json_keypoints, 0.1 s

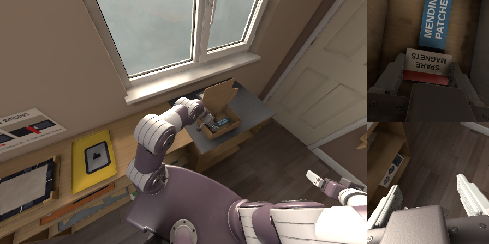R 310 -453 252, 66 -19 -73, -10 -98 16, 94. L 559 23 24, 39 -32 -87, -64 -77 0, 74. Base. Head 23 54. Camera 9 27 774, 54 23 -81, 39 -92 0
{"right": {"points": [231.0, -431.0, 339.9, 315.6, -397.5, 243.1, 303.6, -509.4, 261.0]}, "left": {"points": [512.9, 61.3, 128.1, 529.2, -13.2, 24.3, 589.1, 58.8, 24.2]}, "base": [0.0, 0.0, 0.000], "head": [0.399, 0.948]}

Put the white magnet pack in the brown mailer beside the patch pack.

{"right": {"points": [231.2, -431.0, 339.8, 315.7, -397.5, 243.0, 303.8, -509.5, 261.0]}, "left": {"points": [512.3, 60.2, 124.6, 524.7, -19.4, 20.6, 593.6, 63.4, 21.2]}, "base": [0.0, 0.2, 0.000]}
